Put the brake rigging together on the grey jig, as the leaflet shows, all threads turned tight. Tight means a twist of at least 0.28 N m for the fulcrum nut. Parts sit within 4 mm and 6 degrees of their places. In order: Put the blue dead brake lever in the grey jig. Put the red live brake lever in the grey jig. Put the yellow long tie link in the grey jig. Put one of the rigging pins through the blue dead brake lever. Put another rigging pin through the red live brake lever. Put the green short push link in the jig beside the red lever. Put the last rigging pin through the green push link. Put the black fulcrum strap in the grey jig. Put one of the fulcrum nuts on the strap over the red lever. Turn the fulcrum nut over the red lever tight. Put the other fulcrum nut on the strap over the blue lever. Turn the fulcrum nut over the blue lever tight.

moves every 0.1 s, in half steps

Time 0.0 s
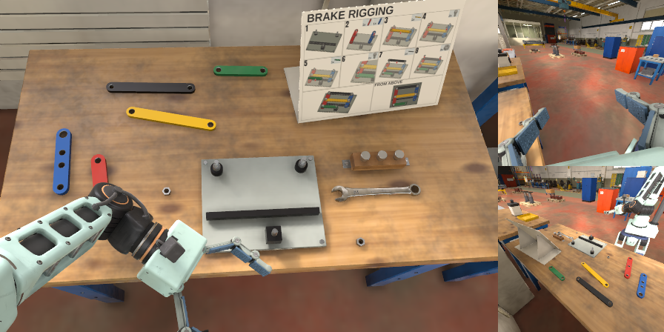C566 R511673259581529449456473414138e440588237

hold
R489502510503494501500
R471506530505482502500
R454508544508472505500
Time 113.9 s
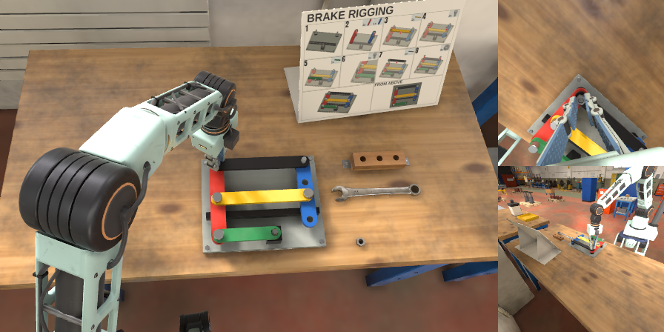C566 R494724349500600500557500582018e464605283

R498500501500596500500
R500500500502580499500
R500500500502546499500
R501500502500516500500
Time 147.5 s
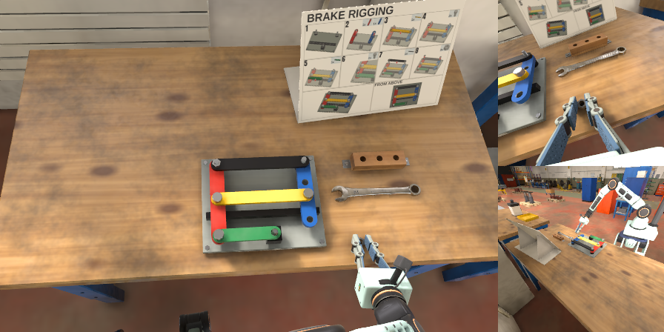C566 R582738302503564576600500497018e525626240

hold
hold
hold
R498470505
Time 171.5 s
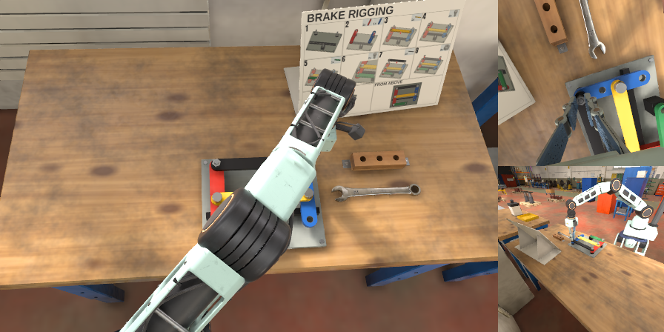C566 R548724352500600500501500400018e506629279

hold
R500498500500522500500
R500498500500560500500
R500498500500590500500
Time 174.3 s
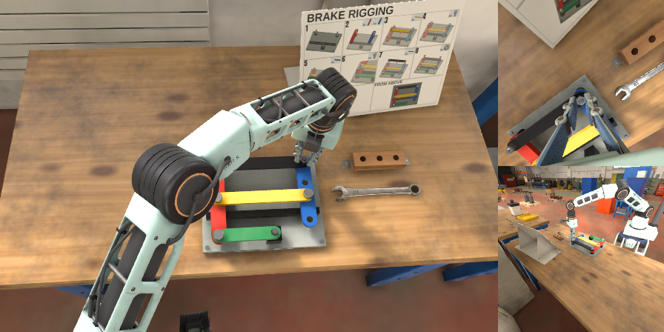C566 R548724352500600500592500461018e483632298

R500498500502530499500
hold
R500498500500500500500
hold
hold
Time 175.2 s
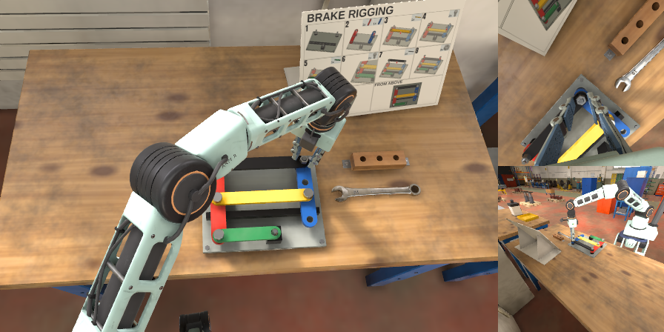C566 R548724352500600500586500449031e482632298

R500502500500478500500
R500502500500440500500
R500500500500412500500
R500500500500398500500
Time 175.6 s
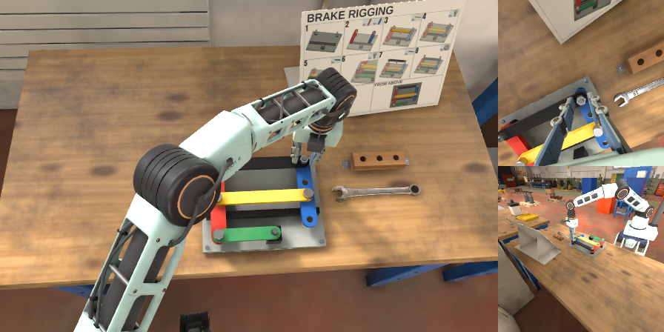C566 R548724352500600500600500495031e484631297

R500498500500392500500
R502500499500388500500
R500500500500392500500
R500500500500392500500
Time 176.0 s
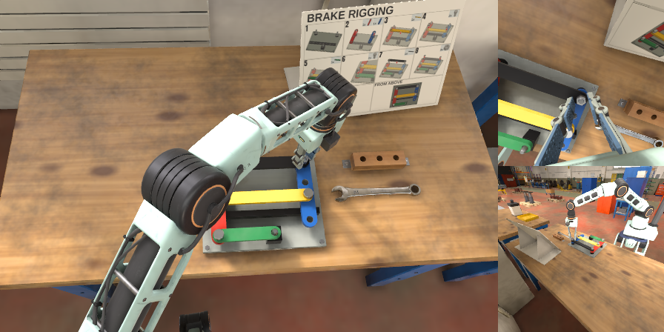C566 R548724352500600500570500571031e488629294

R500498500500390500500
R500500500500392500500
R500500500500392500500
R500500500500392500500
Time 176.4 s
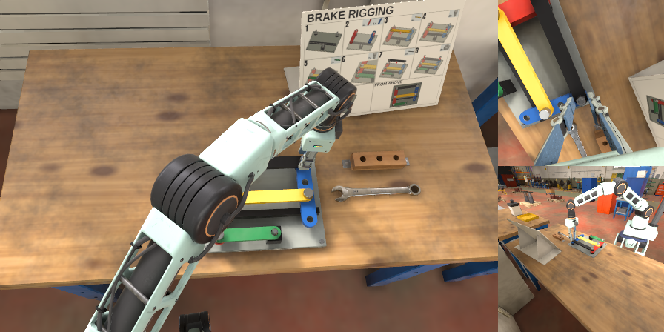C566 R548724352500600500495500600031e491627291

R500500500500390500500
R500500500500392500500
R500500500500390500500
R500500500500392500500
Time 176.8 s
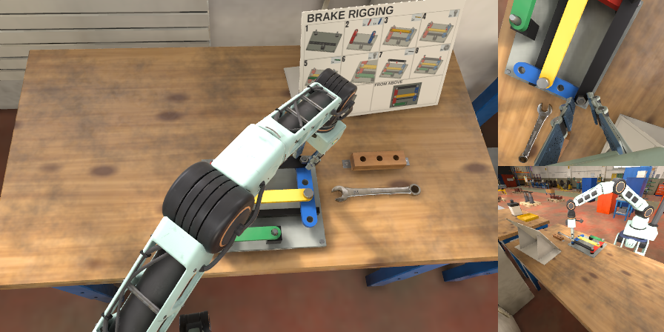C566 R548724352500600500423500564031e495627288

R500500500500390500500
R500500500499390498500
R500500500499390498500
R500500500500392500500e525502482
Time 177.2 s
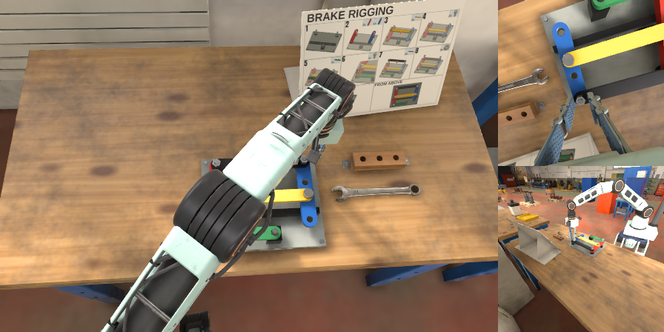C566 R548724352501600500401500486031e499626285

R500500500500392500500
R502500499500390500500
R498500501500390500500
R500500500500390500500
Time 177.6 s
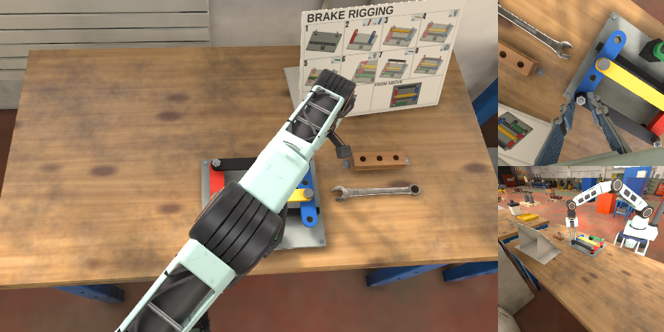C566 R548724352500600500444500417031e504627281

R500500500500396500500
R500500500500408500500
R500500500500436500500
R502500499500472500500
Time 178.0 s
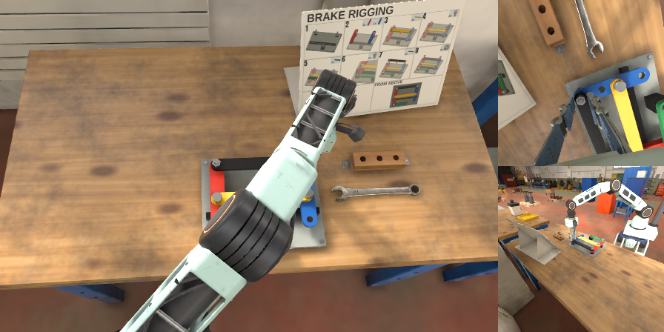C566 R548724352500600500499500400031e507628279

hold
hold
R500500500500502500469
hold
hold
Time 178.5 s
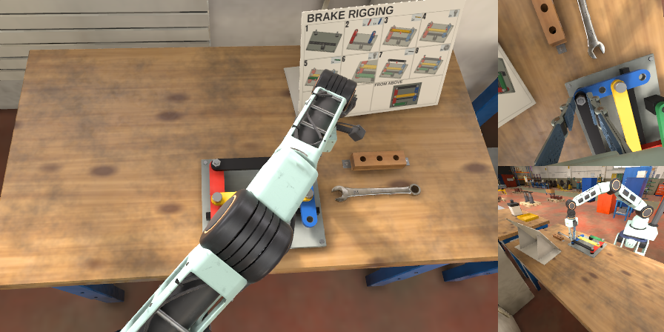C566 R548724352500600500499500400024e507629279

hold
hold
hold
hold
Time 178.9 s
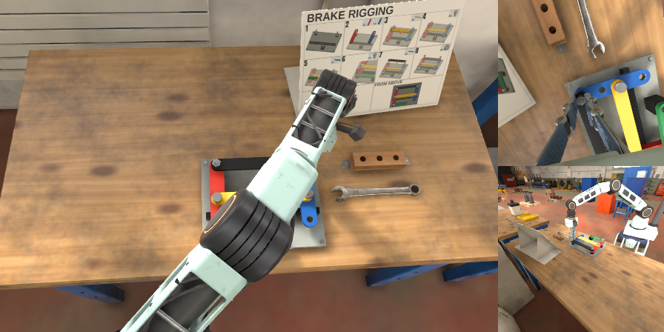C566 R548724352500600500499500400018e507629279

hold
R500500500500520500500
R500500500500558500500
R500500500500590500500
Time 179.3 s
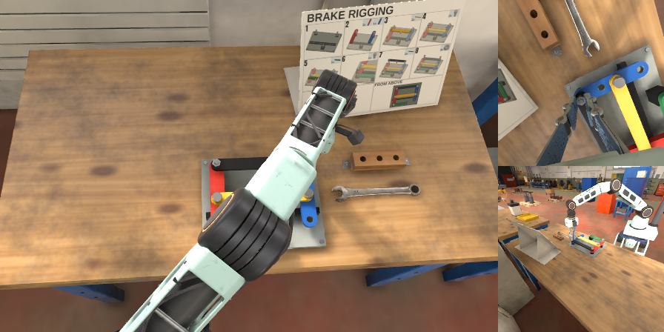C566 R548724352500600500478500402018e506628280

R500500500500602500500
R500500500500608500500
R500500500500608500500
R500500500500610500500
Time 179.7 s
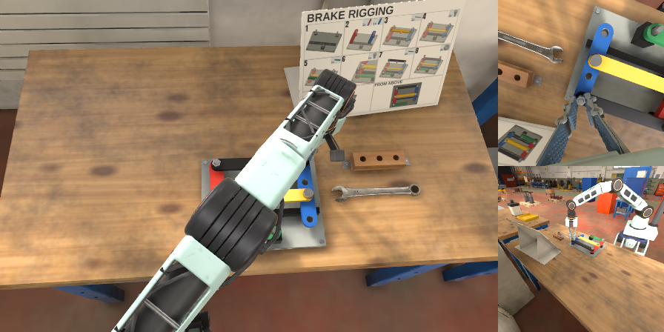C566 R548724352500600500415500447018e502627283

R500500500500610500500
R500500500500608500500
R500500500501610502500
R500500500501610502500
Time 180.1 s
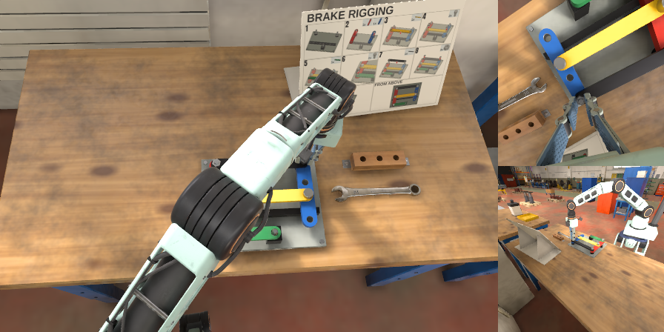C566 R548724352500600500404500527018e497627286

R499500498501610502500
R499500498500610500500
R497500499500608500500
R499500498501608502500
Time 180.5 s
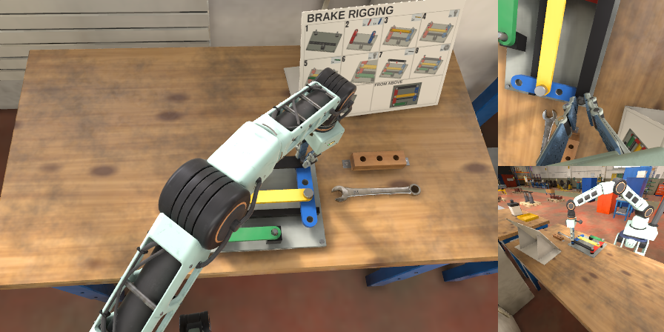C566 R548724352500600500456500590018e493627289

R499500498501610502500
R499500498500610500500e486502509
R497500499500608500500
R497500499500610500500
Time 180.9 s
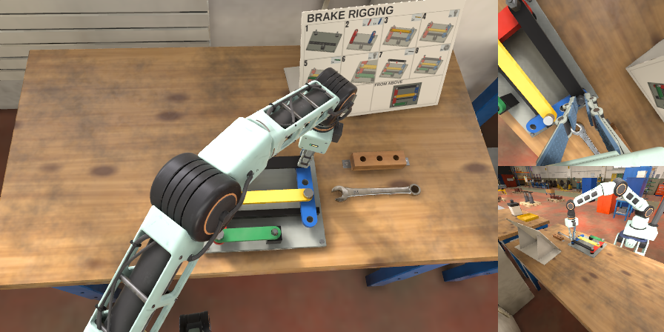C566 R548724352500600500536500593018e490628292

R497500499500610500500
R497500499500608500500
R497500499500608500500
R497500499500608500500
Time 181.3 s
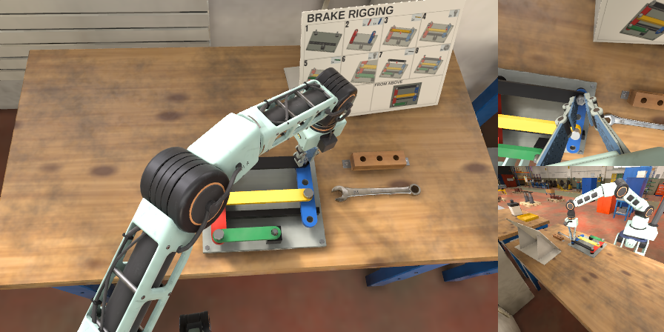C566 R548724352500600500593500536018e486629295

R497500499500610500500
R497500499500602500500
R497500499500590500500
R497500499500564500500
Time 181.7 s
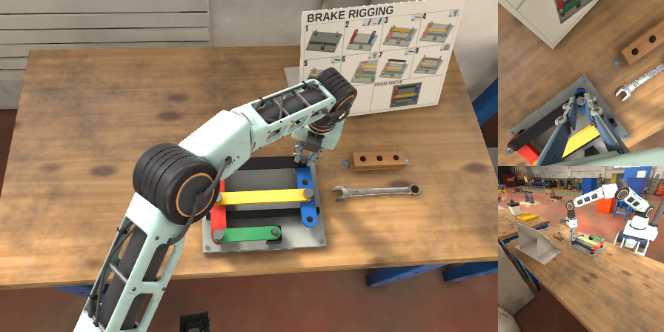C566 R548725352500600500592500461018e483631298

R497500499500530500500
hold
hold
R497500499500500500513
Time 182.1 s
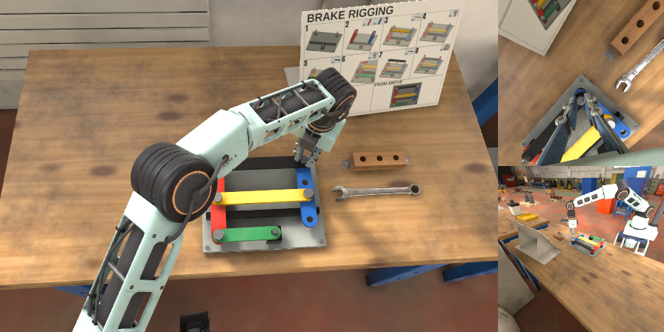C566 R548725352500600500586500449018e483632298

hold
hold
hold
R502500499500492500500
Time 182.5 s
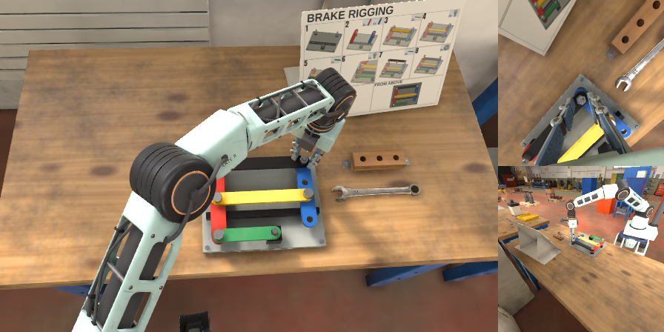C566 R548725352500600500586500449031e482632298

R502500499500458500500
R500500500500424500500
R500500500500404500500
R501500502500394500500
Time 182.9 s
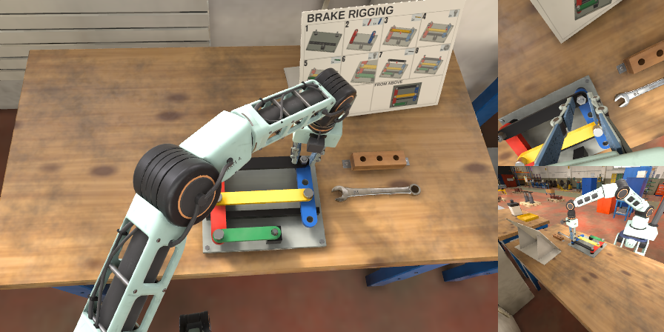C566 R548725352500600500600500496031e484630296

R501500502500392500500
R500500500500390500500
R499500498500392500500
R500500500500392500500
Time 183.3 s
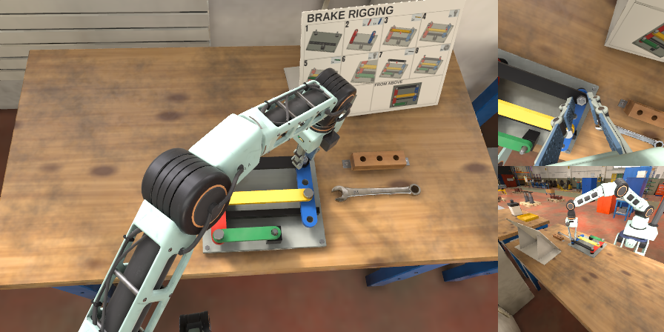C566 R548725352500600500571500571031e488628294

R500500500500390500500
R500500500500390500500
R500500500500392500500
R500500500500392500500
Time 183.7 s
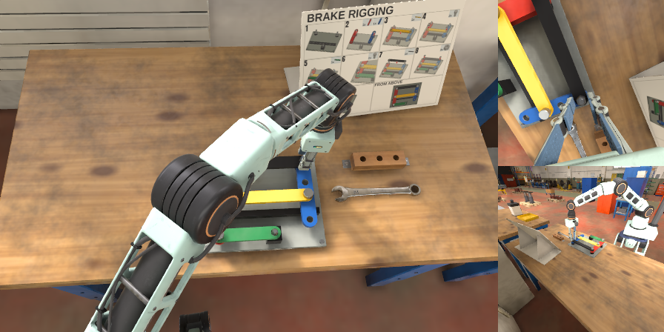C566 R548725352500600500495500600031e492627290

R500500500500390500500
R502500499500390500500
R500500500500392500500
R500498500500392500500
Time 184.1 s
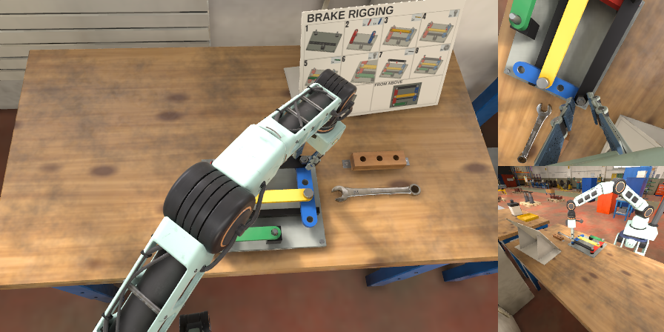C566 R548725352500600500423500563031e496627287

R500498500500390500500
R500500500500390500500
R500502500499390498500
R500500500499390498500
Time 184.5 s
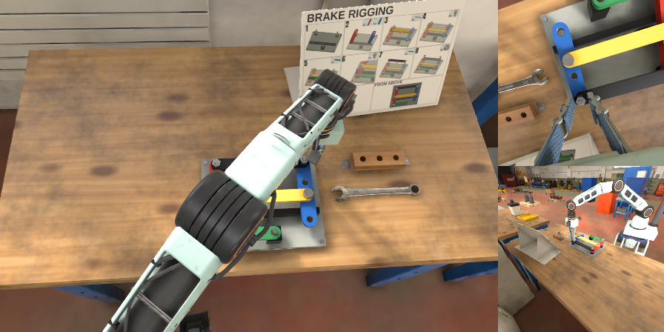C566 R548725352500600500401500486031e500627284

R500500500500390500500
R500500500500390500500
R500500500500390500500
R500500500500392500500
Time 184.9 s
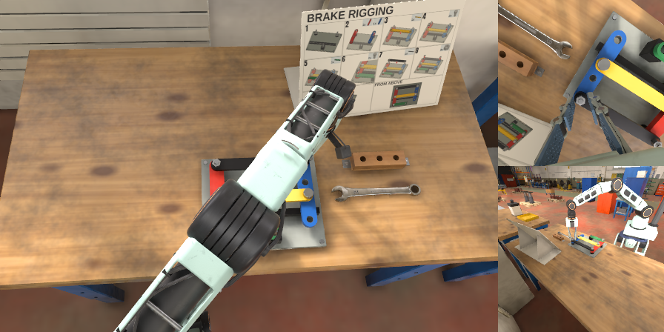C566 R548724352500600500444500417031e504627281

R500502500500402500500e522510485
R500502500500420500500
R500500500500454500500
hold
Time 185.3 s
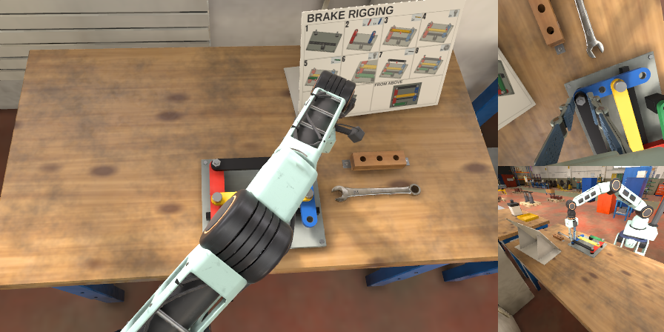C566 R548725352500600500499500400031e507629279

R500500500500498500500
R500500500500500500469
hold
hold
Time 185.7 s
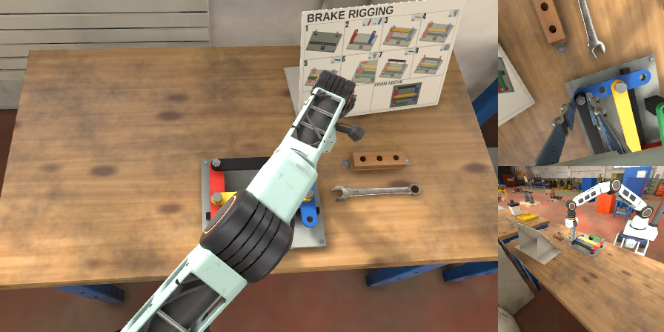C566 R548725352500600500500500400021e507629279

hold
hold
hold
R500500500500506500500
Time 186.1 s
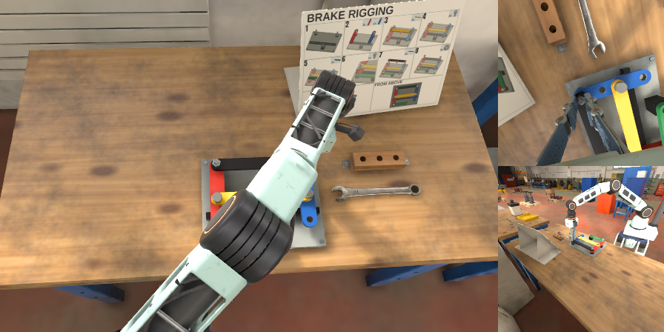C566 R548725352500600500500500400018e507629279

R500500500500538500500
R500500500500570500500
R500500500500588500500
R500500500500600500500
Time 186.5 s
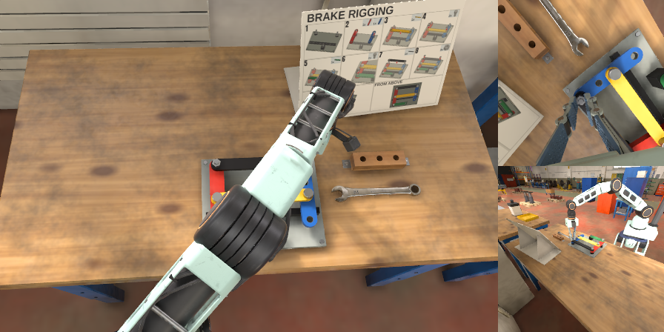C566 R548725352500600500456500410018e505628281

R499500498500602500500
R499500498500600500500
R499500498500600500500
R499500498501600502500
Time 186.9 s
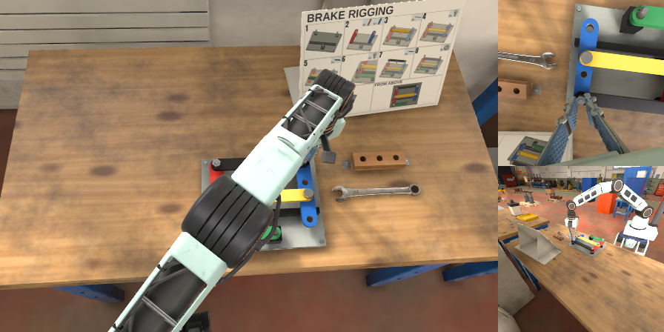C566 R548725352500600500406500466018e501627284

R499500498501602502500
R499500498500600500500
R499500498500602500500
R499500498501602502500
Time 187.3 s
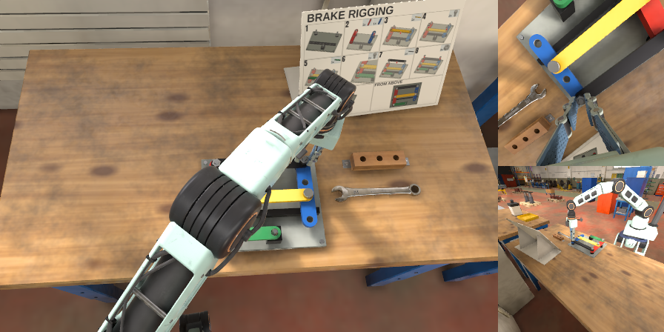C566 R548725352500600500409500541018e497627287

R497500499501602502500
R497500499500602500500
R497500499501600502500
R497500499501600502500
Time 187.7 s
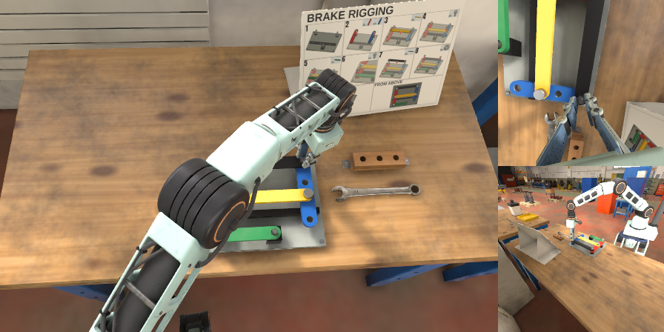C566 R548725352500600500464500593018e493627290

R497500499500600500500
R497500499500600500500
R497500499501600502500
R498500501501602502500
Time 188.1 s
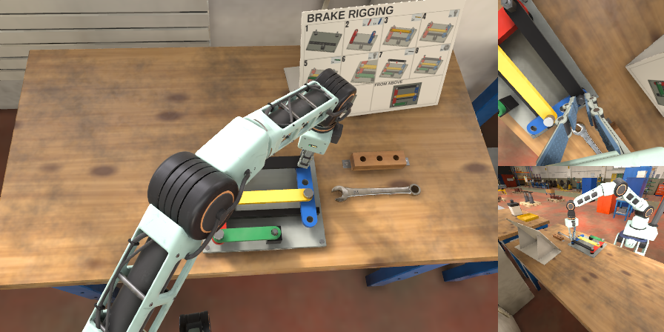C566 R548725352500600500538500592018e489628293

R498500501500602500500e488504509
R498500501500598500500
R498500501500590500500
R498500501502576499500
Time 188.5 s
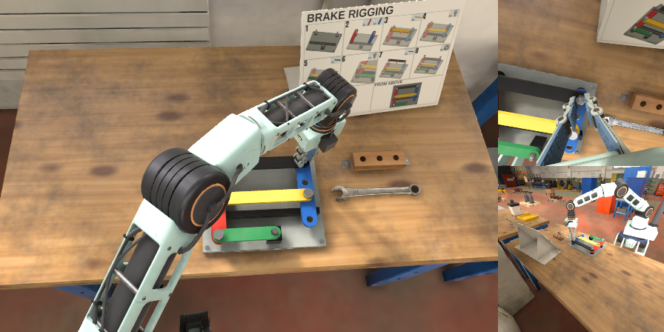C566 R548725352500600500590500544018e487630295

R498500501502546499500
hold
hold
hold
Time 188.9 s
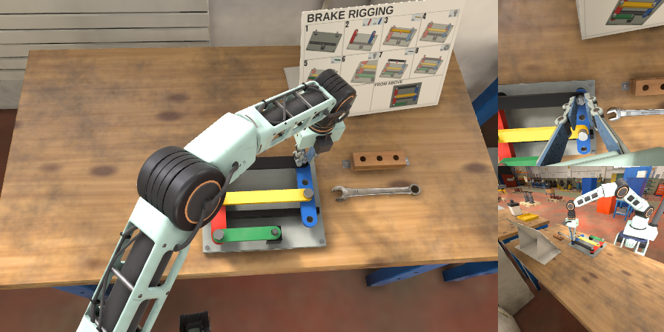C566 R548725352500600500597500526018e486629295

R498500501500504500520
hold
hold
R502500499500500500500
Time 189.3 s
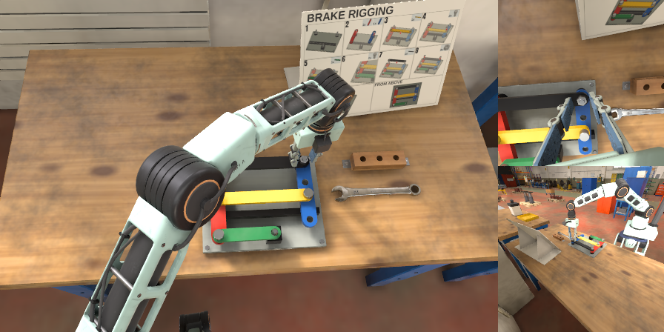C566 R548725352500600500597500525038e486629295

hold
hold
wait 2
R500470500
R500442500503502501517
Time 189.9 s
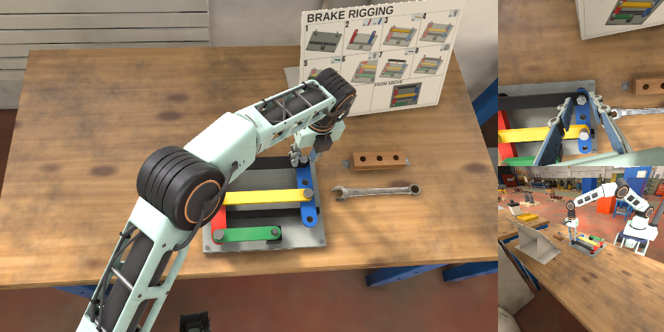C566 R548723352500600500597500525038e486629295

R497436497511508502500
R496448495521514505520
R496456495527516505500
R495466493527518505500
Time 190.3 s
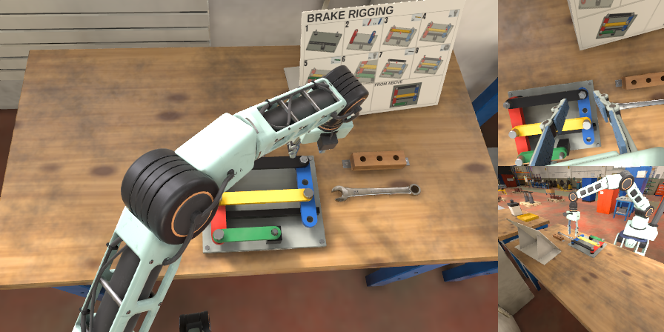C566 R547711351498599514599499516060e484617287

R493470494529518504500
R494470496529518504500
R495468493530518502500
R495470493530518502500
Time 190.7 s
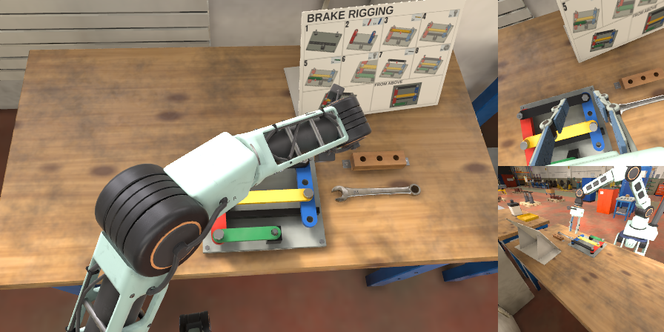C566 R546704350500593536600499502060e481606276

R495470493528518500500
R498472494529518498500
R496472495529518498500
R495470493529518498500
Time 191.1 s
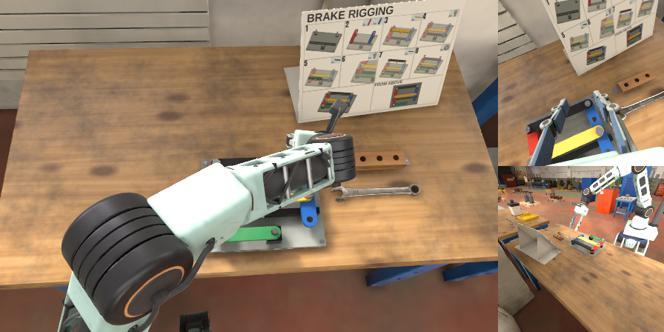C566 R545698349507583556599500488060e478597265

R495470493528518496500
R495474493526518495500
R496482495522514496500
R499490496516510496500
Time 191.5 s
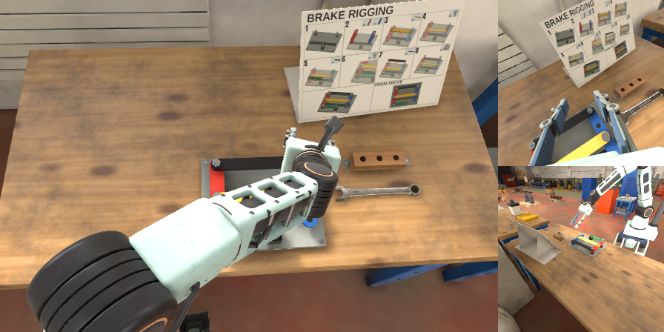C566 R544692348518570569597500475060e476592255

R501496497
R499500498502502499500
hold
hold
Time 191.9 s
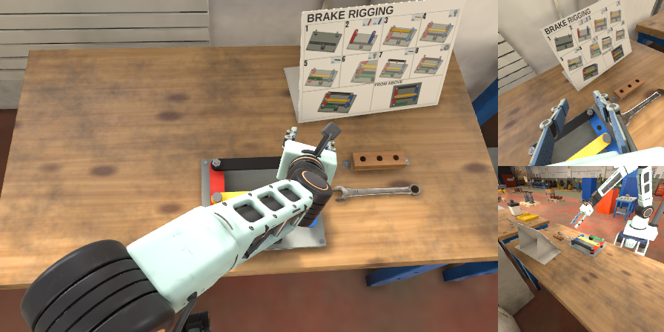C566 R544692347521567571596500473060e476591253

hold
hold
hold
hold
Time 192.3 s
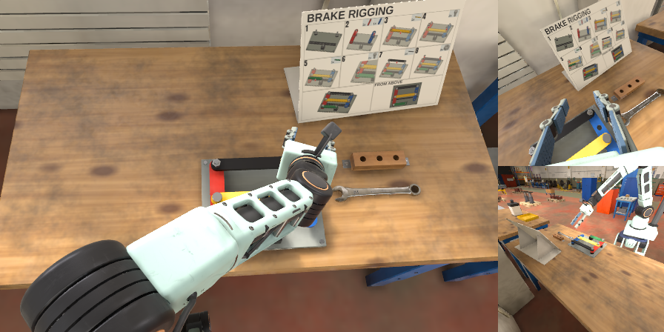C566 R544692347521567571596500473060e476591253

hold
hold
hold
hold
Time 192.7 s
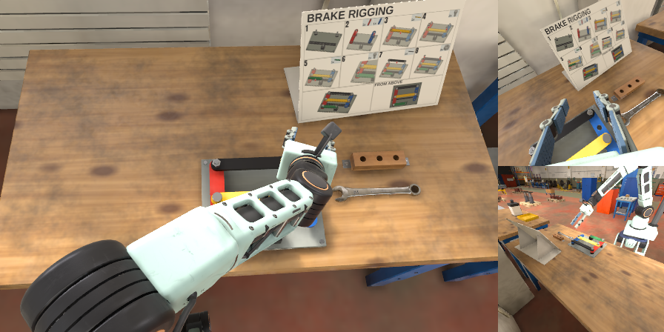C566 R544692347520567571596500473060e476591253

done
